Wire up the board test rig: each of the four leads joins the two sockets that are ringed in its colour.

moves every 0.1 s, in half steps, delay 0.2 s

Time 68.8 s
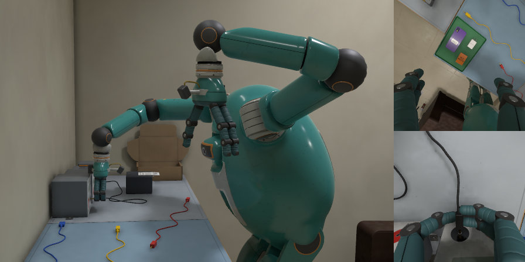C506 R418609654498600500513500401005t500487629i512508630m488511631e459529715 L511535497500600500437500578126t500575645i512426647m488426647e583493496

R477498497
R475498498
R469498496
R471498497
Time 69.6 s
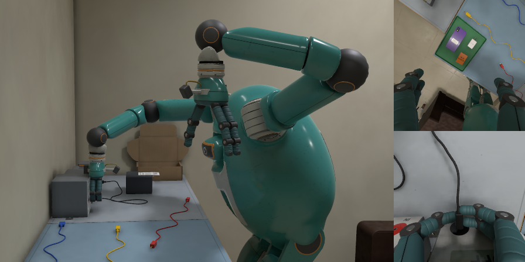C506 R415609654498600500514501401005t500487629i512508630m488511631e458530712 L512534497499600500437499578126t500575645i512426647m488426647e583493496

R491500501
R497500501
R502500501
R503500499
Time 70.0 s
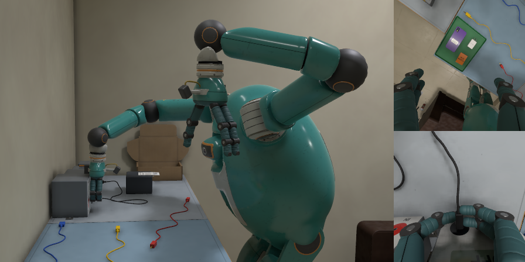C506 R415609654497600500514500401005t500487629i512508630m488511631e458530713 L511535497500600500437500578126t500575645i512426647m488426647e583493496

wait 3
R502500501
Rt500518487i500487492m500484490
R500500500t500504495i500500497m500497496
Rt500494499i500509500m500506499
Rt500493501i500511501m500508500
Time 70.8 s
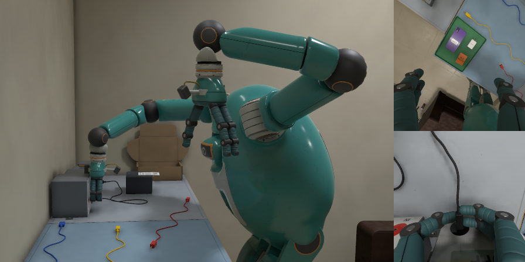C506 R415609654497600500513500401005t500487629i512508630m488511631e458530713 L511535497500600500437500578126t500575645i512426647m488426647e583493496

Rt500492501i500511501m500508500
Rt500496501i500506501m500504500
Rt500499500i500502500m500501500
R500498500t500498500i500502500m500502500
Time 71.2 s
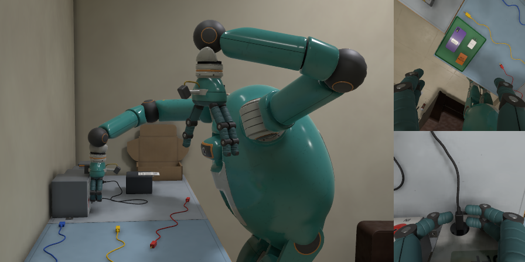C506 R415609654497600500513500401022t500480629i512519630m488519630e458530713 L511535497500600500437500578126t500575645i512426647m488426647e583493496

R504484502501500498500
R510470497500504496500
R520466478500520496500
R528472458499538497500e491484481
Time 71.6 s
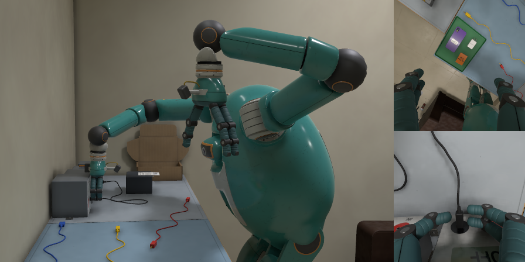C506 R416605654499600500512500401025t500478629i512521630m488521630e458529714 L511535497500600500437500578126t500575645i512426647m488426647e583493496

R531482439501552498500
R532494433501560498500
R533498429500564500500
R533498429500564500500
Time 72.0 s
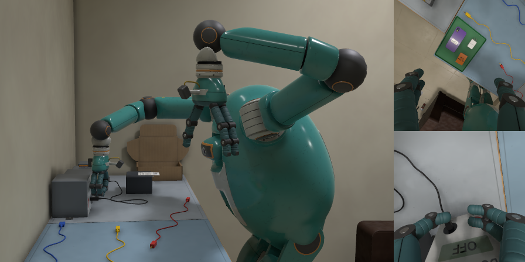C506 R423601642500600500477500403026t500478629i512521630m488521630e456527708 L511535497500600500437500578126t500575645i512426647m488426647e583494496

R531498429500564500500
R531500429500566500500e486502445
R531500429500566500500
R533500429500566500500
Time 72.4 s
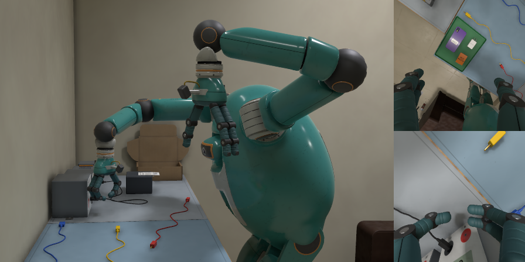C506 R430601627500600500435500424026t500478629i512521630m488521630e452528697 L511535497500600500437500578126t500575645i512426647m488426647e583494496

R533498429499564502500
R533498429499564502500
R534500427500560500500
R534500427500550500500e500502431
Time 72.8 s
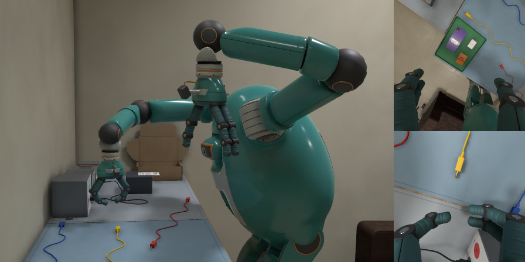C506 R437601611500600500407500463026t500478629i512521630m488521630e451530684 L511535497500600500437500578126t500575645i512426647m488426647e583494496

R531502429500530500500
R529506434
R522520457
R511524479
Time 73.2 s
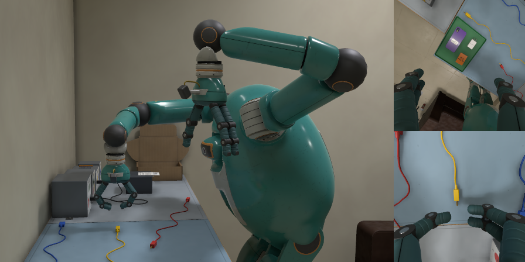C506 R444602596500600500401500487026t500478629i512521630m488521630e451532670 L511535497500600500437500578126t500575645i512426647m488426647e583493496

R502522494
R500512500
R500506500
hold
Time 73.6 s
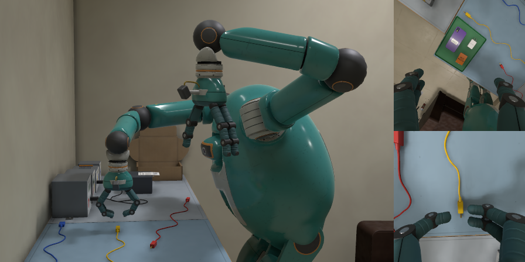C506 R445606593500600500401500487026t500478629i512521630m488521630e452534667 L511535497500600500437500578126t500575645i512426647m488426647e583493496

hold
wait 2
R498508499
R499518497
R499528497
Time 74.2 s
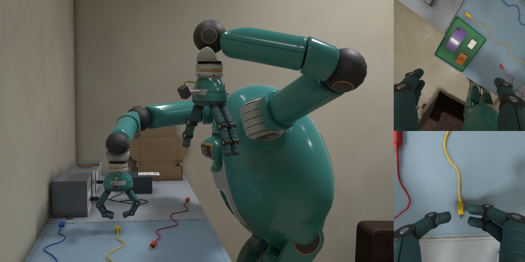C506 R445607593500600500401500487026t500478629i512521630m488521630e452535667 L511535497500600500437500578126t500575645i512426647m488426647e583493496

R499532497
R499534497
R501530498
R502524501
